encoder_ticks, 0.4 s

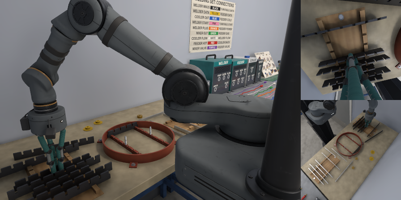R joints -37 -1 47 95 -12 45 -5, 506 340 36, -1 0 -100, 50 -87 0, 11. Torso joints 792. Base. Camera -123 482 440, 72 -63 -30, -66 -75 -1
1628,2042,2578,3125,1915,2566,1997,11,792,0,0,2048

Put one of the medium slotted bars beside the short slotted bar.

1648,2039,2496,3133,1890,2652,1955,0,792,0,0,2048
